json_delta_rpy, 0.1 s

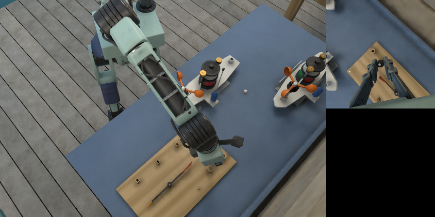R 669 153 170, 4 34 -94, 100 -9 0, 19. Base. Camera 867 -96 1004, -45 15 -88, 31 95 0

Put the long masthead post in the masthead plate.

{"arm": {"position": {"x": -0.3, "y": -1.0, "z": 7.0}, "grip": 0.00}}
